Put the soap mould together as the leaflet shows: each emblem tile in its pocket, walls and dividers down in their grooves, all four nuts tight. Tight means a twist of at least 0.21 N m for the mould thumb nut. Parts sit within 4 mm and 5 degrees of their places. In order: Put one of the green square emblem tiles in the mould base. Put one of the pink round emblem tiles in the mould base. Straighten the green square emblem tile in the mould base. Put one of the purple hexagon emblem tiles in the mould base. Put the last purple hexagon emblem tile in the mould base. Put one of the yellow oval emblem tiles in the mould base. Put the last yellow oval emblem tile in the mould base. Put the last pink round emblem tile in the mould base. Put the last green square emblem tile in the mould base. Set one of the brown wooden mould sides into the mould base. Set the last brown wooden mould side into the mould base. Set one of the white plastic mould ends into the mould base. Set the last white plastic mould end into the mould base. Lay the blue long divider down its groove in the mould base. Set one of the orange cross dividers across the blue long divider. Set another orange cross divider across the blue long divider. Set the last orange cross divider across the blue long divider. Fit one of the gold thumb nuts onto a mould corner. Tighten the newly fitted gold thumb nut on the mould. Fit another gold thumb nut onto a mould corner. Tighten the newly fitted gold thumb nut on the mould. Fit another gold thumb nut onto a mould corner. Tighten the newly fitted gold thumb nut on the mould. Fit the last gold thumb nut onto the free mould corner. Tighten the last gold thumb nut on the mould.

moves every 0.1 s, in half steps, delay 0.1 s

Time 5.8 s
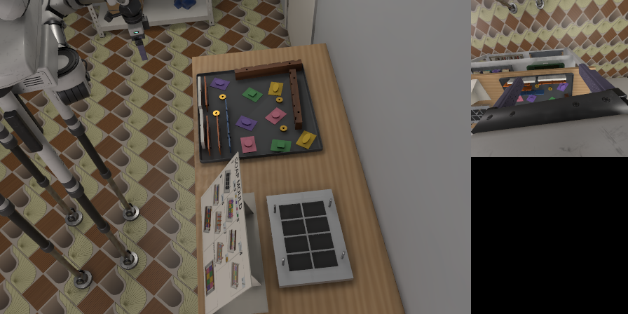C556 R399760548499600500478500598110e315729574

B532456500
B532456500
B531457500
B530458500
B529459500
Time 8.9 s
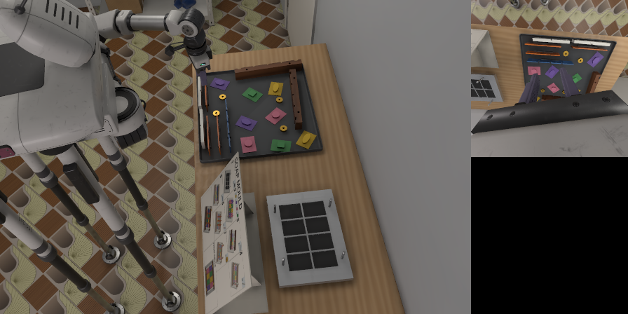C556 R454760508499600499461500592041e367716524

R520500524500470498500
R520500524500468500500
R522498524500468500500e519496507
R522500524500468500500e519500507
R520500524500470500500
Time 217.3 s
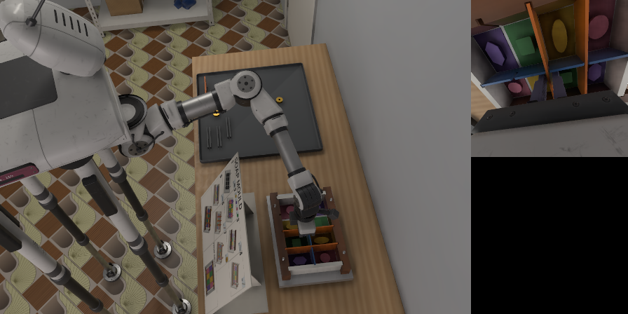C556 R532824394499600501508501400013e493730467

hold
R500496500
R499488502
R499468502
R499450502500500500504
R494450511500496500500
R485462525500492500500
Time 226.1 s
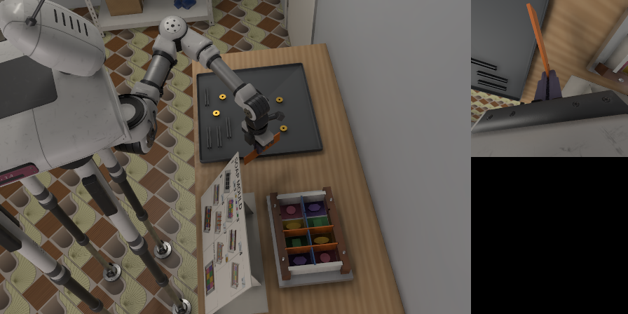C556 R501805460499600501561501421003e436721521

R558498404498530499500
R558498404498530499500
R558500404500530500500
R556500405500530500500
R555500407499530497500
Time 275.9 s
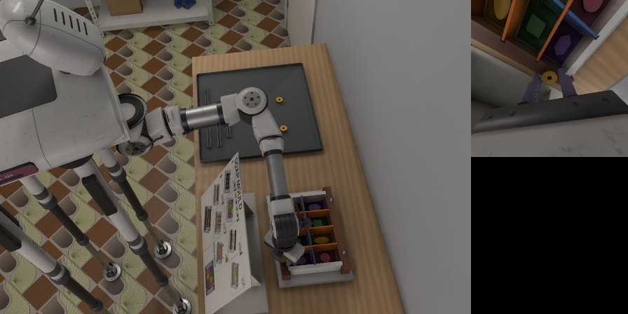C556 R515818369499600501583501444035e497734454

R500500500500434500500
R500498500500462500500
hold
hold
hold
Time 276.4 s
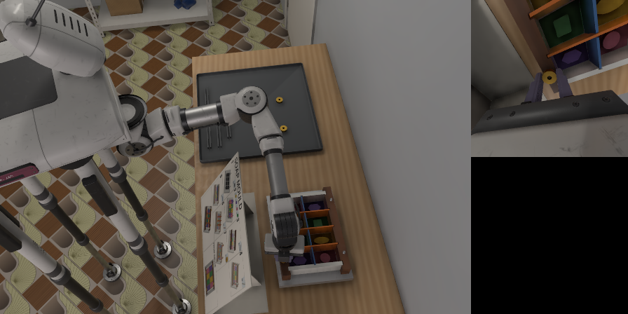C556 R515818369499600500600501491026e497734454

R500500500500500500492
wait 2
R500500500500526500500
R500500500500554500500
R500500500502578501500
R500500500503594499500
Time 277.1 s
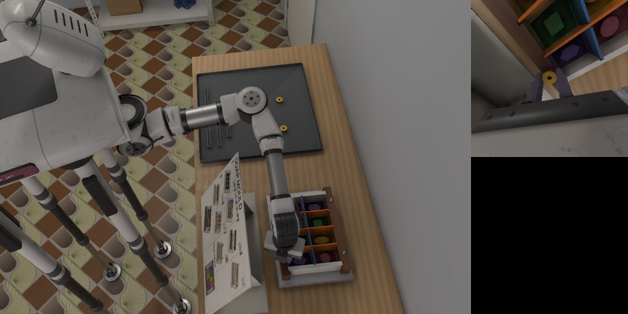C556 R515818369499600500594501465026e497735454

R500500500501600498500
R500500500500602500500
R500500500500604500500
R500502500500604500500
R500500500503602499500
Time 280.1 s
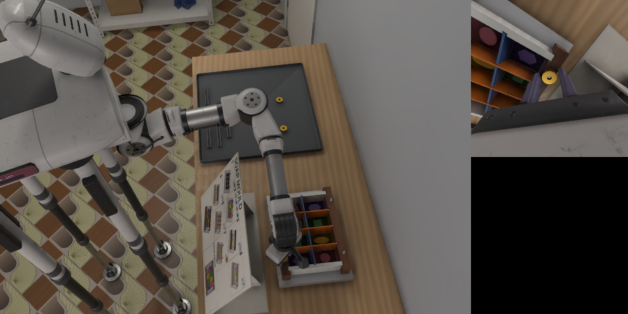C556 R515818369500600500439500420035e497736454

R500500500500440500500
R500500500500466500500
hold
hold
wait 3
R500498500500508500500
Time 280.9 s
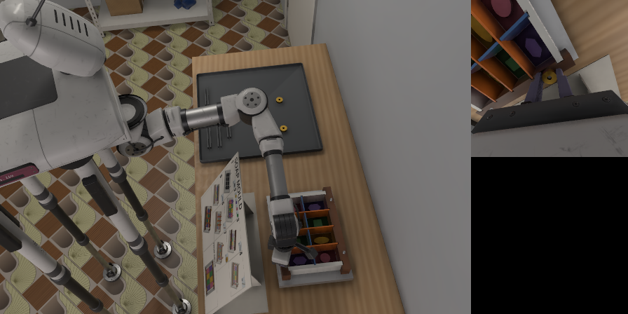C556 R515818369500600501472501404027e497736454

R500498500500518500500
R500500500500528500500
R500500500500494500500
hold
hold
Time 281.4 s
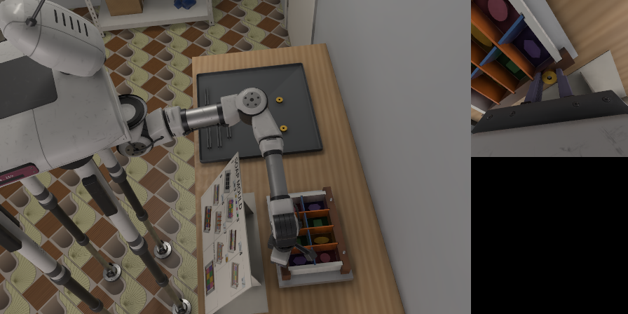C556 R515818369500600501468501405027e497736454

hold
hold
R500500500500498500514
R500500500500498500510
hold
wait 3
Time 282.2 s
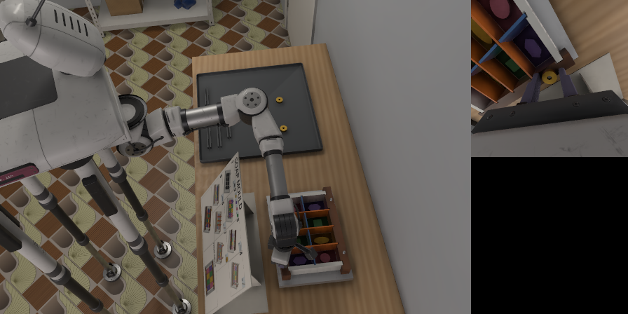C556 R515818369500600501469501405037e497736454

R500496500
R500490500
R499478502
R500464506
R501460517500500500504
R501470534500498500500
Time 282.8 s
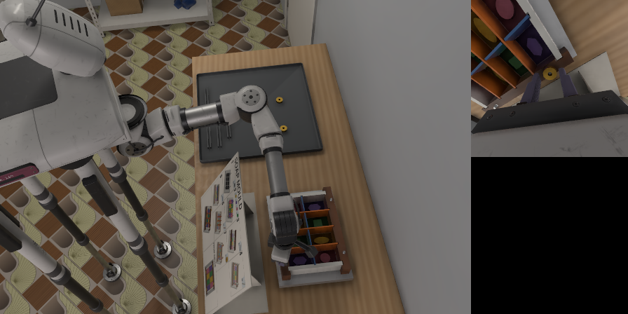C556 R515813369500600501470501405037e497733455

R505484554
R505494578
R506498595500498500500
R505500603500496500500
R504502605
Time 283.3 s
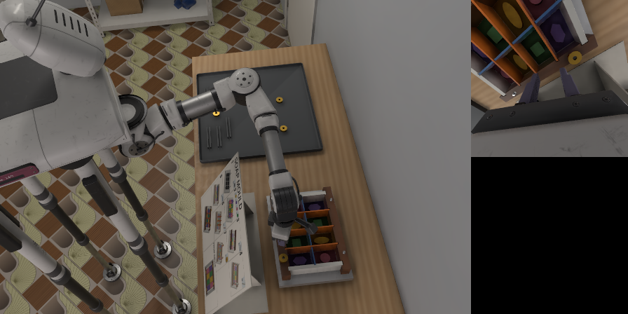C556 R516809383500600500471500404041e492729470

R502502606502498501500
R499500608502496501500
R495500608
R490500609500498500500
R487500607500496500500
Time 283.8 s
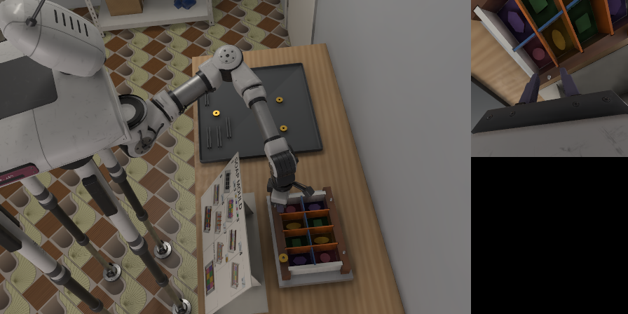C556 R516809414500600500474500403041e478727493

R485500605
R481502605501498503500
R475502604501498503500
R472500602502496501500
R469500604
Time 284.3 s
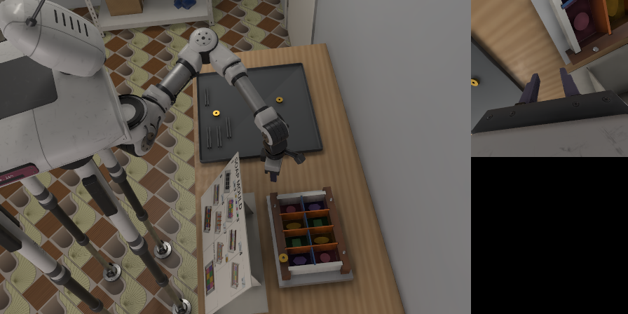C556 R512809440500600500476500403041e458725511

R465500602500496500500
R460500598
R458500598
R454500596502498501500e404502528
R451500595502496501500e404502522
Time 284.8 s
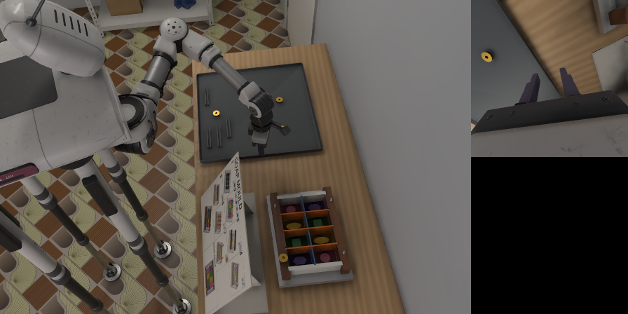C556 R502809470500600500479500402041e433722522

R447500594e404494514
R443500593500496500500
R440500589
R437500586501496503500
R435500586
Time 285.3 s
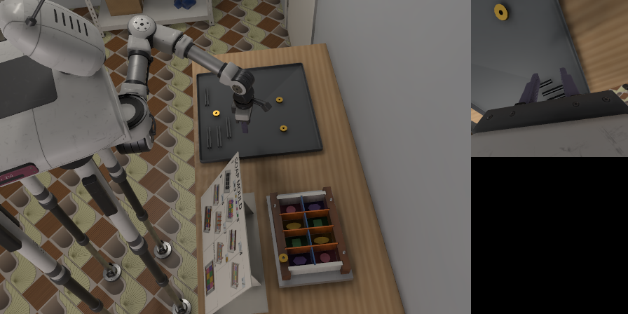C556 R487809495501600500482500402041e407722526

R434502583500498500500
R431510580500498500500
R430524575500496500500
R434540570
R443556561502498501500
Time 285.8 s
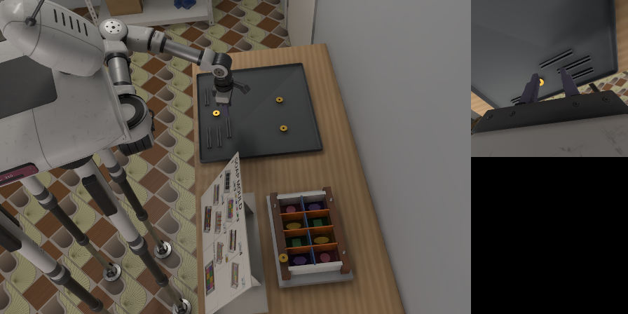C556 R469811516500600500484500401041e384722522

R454564548502498501500
R467560535
R480548523
R488530511
R496516505
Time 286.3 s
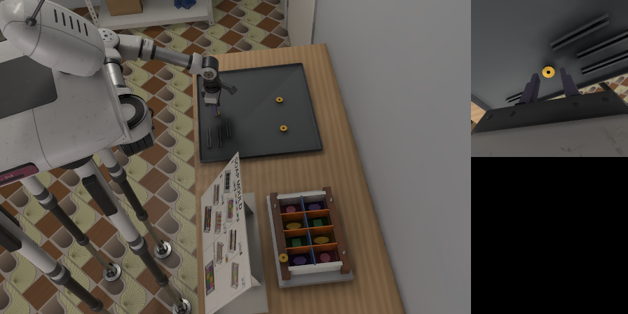C556 R458826528500600500486500401041e376730521

hold
hold
hold
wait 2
R498504499499496502500
R498508499499494502500
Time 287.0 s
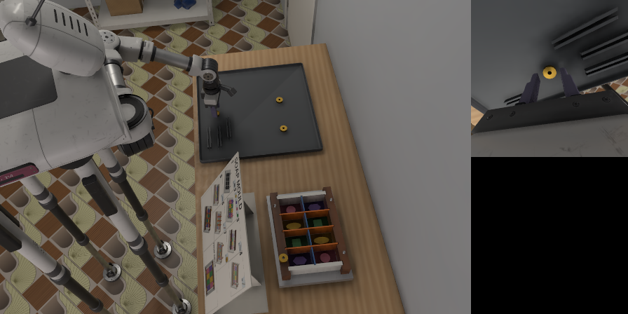C556 R458828529500600500486500401041e376731521

R498516499500494500500
R500524500
R499520502
R499512502
hold
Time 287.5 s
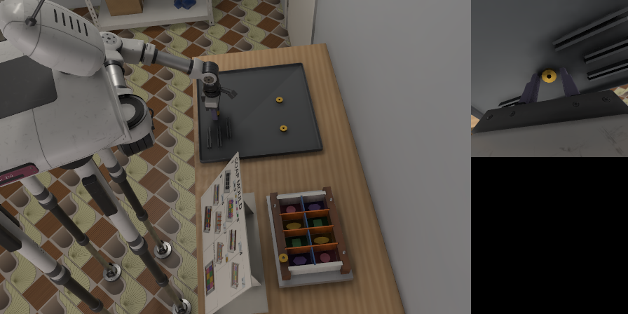C556 R458832529500600500489500401041e377733522

hold
R500500500500500500479
hold
hold
hold
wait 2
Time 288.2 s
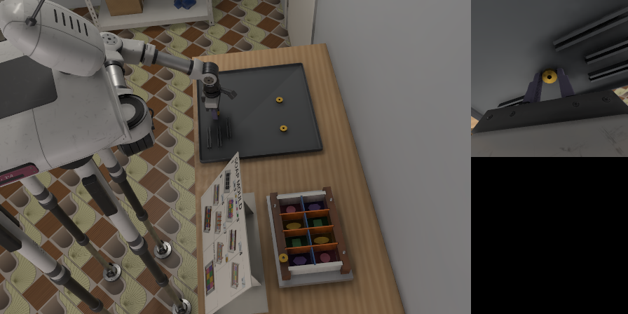C556 R458833529500600500489500401026e377734522

hold
hold
R500500500500500500493
R500500500500500500504
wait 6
R501494498
R501482498
R503458497
R508436490500498500500
R518420472498494499500e501458492
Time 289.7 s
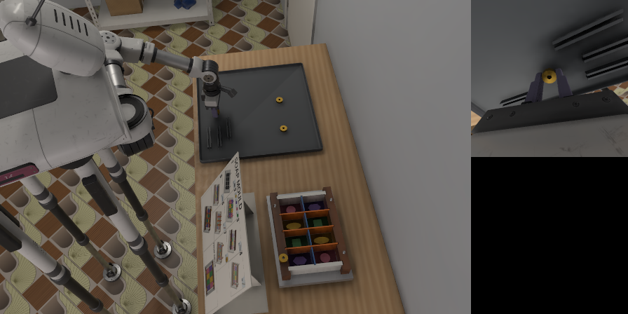C556 R458829528500600500489500401026e376731522

R531416453498490499500e510460495
R544430433500488500500
R554448417500486500500
R560472411500484500500
R561490407497482501500
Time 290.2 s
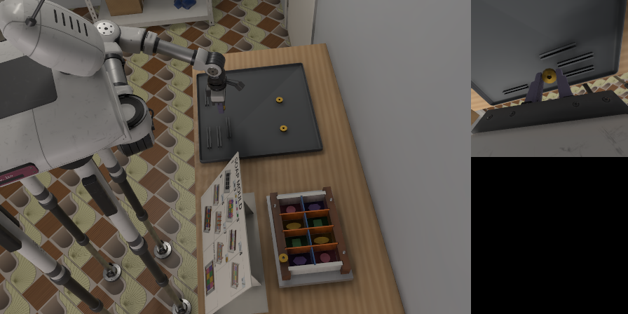C556 R467810514500600500499500400026e382720521

R562498405498482499500
R562500405500482500500
R562500405500482500500
R560500404498482499500
R558500404499482497500
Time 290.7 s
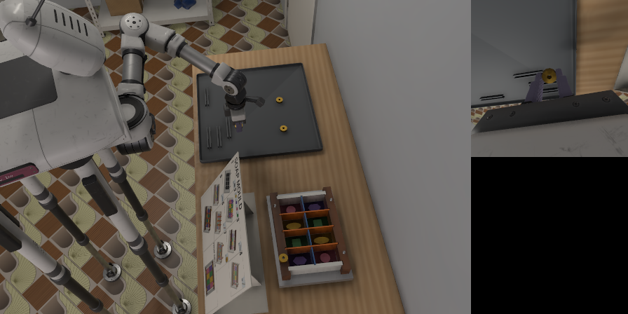C556 R483808489499600500516501401026e407719525

R556500403501482498500
R555498400500482500500
R553498400498482499500
R551500399498482499500
R549500398498482499500
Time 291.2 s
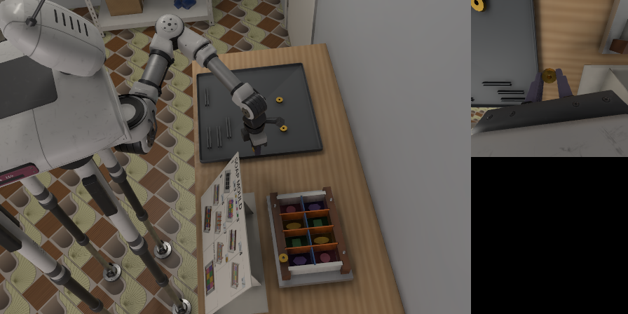C556 R498808463499600500532501405026e436720521

R544500397500482500500
R540500395501482498500e593512449
R534500395499482497500
R527498397498484499500
R517498407500486500500
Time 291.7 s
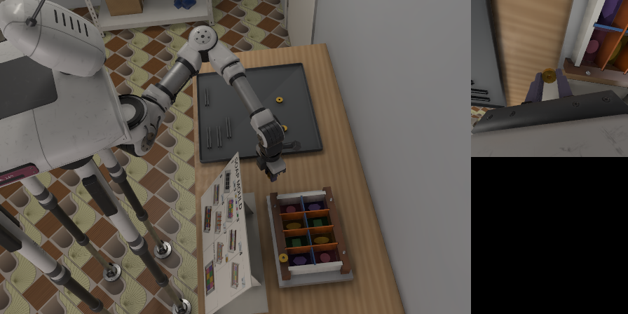C556 R509808438499600501546501411026e463722507

R508502420500488500500
R501510441498490499500
R499518460498492499500
R498522476
R498518489
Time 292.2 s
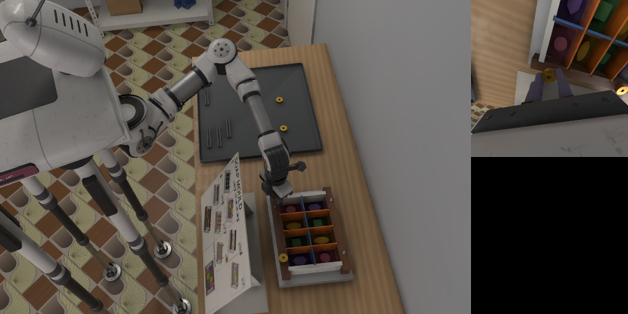C556 R512810416499600500557501418026e476724495

R499510497
hold
hold
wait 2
R498502499
R496506499
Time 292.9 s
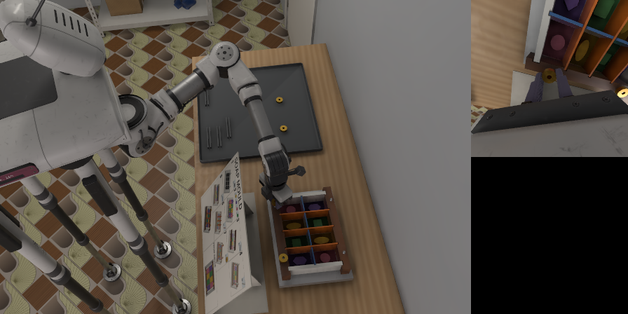C556 R511813415499600500557500418026e477726494

R498510499
R500510500
R500508500
R500508500
R500508500
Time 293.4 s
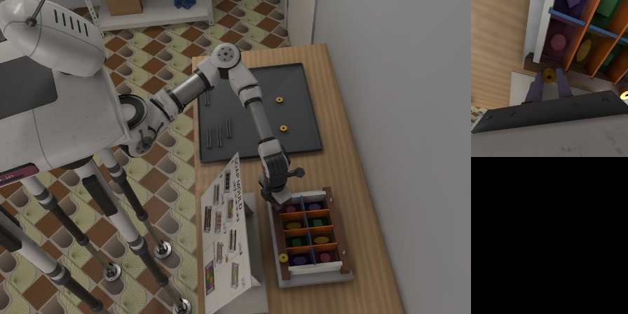C556 R511815415499600500557500418026e478727494

R500506500
hold
hold
R500500500500524500492
R500500500502552501500
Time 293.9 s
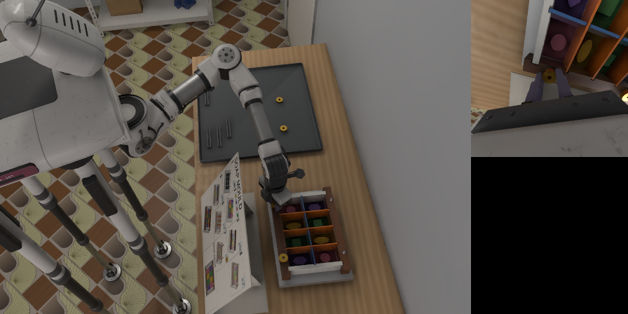C556 R511816415499600500555501417025e478727493

R500500500502576501500
R500500500500590500504
R500500500502596501500
R500500500503598499500
R500500500503600499500
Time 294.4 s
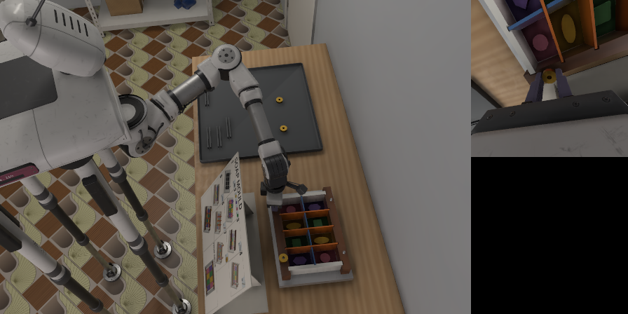C556 R511816415500600501482500402025e478728494

R500500500503600499500
R500500500503600499500
R500500500503600499500
R501500498503600499500
R501500498503600499500
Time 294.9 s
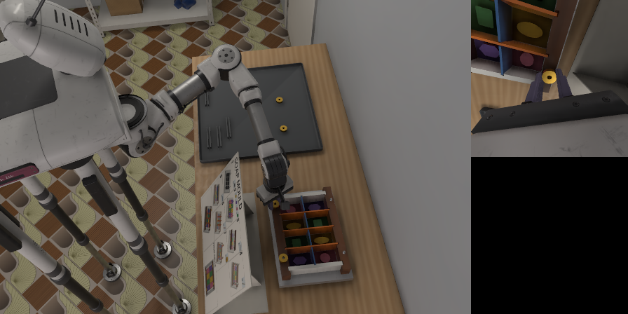C556 R511816415500600500410500456025e478729494

R501500498503600499500
R499500497500596500500
R499500497500582500500
R499500497500560500514
R499500497500510500510
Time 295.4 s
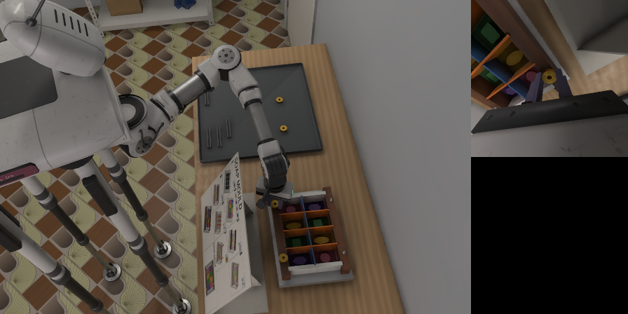C556 R511816415501600500407501537025e478729494

R499500497500460500500
R498500499500422500500
R499500502500400500500
R500500500498392499500
R500500500498392499500e500504500
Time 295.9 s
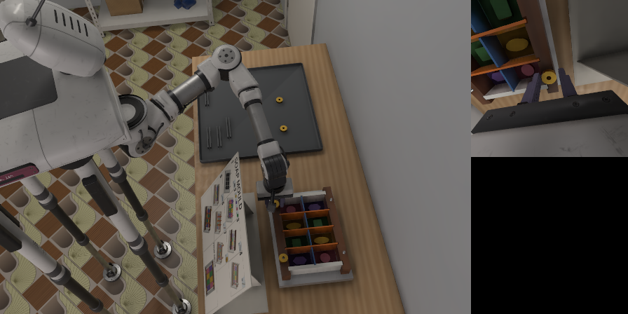C556 R511816414501600501402501483035e478729494

R500500500500392500500
R502500501500390500500
R500500500498390499500
R500500500498392499500
R499500502500392500500
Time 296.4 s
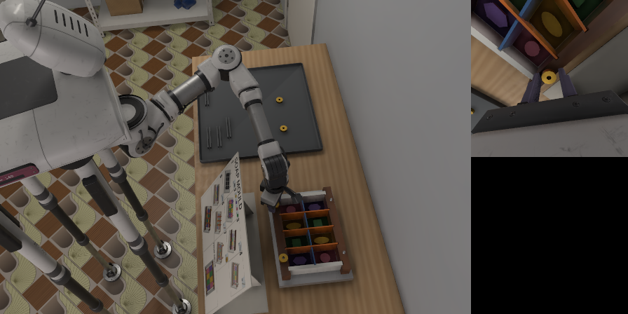C556 R511816414500600501463501407035e478729494

R500500500500392500500
R500500500498392499500
R500500500498392499500
R500500500497392501500
R500500500499392502500
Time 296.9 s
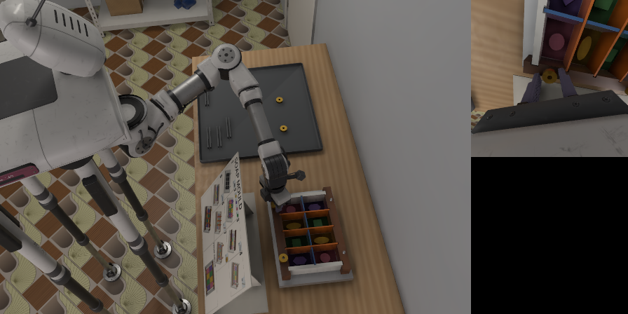C556 R511816415500600500558501419035e478727493

R500500500500392500500
R501500498500394500484
R500500500500410500500
R500500500500430500500
R500500500498460499500
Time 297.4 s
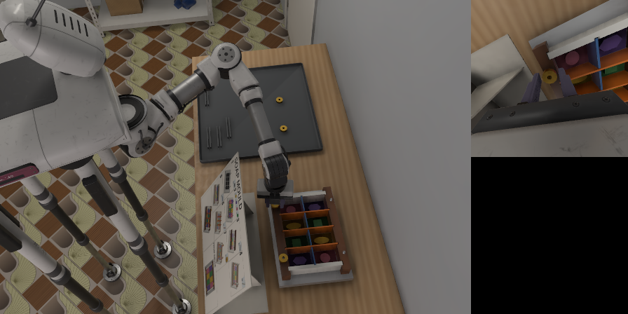C556 R511816415499600500600501497035e478726493

hold
hold
hold
hold
R497500501502528501490
R497500501502556501500
